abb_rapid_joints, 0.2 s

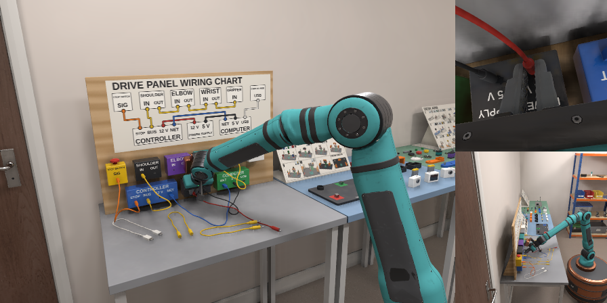R joints -38 13 102 -44 28 59, 772 460 60, 71 14 -69, -20 98 0, 11. Camera -416 562 517, 95 -20 -24, -22 -98 -4
MoveAbsJ [-37.8,13.3,101.9,-43.8,28.2,59.0], vmax, fine, tool0;
g_MoveTo 10.6;

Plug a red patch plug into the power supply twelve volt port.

MoveAbsJ [-37.5,14.0,101.1,-44.3,27.7,59.1], vmax, fine, tool0;
g_MoveTo 0.0;
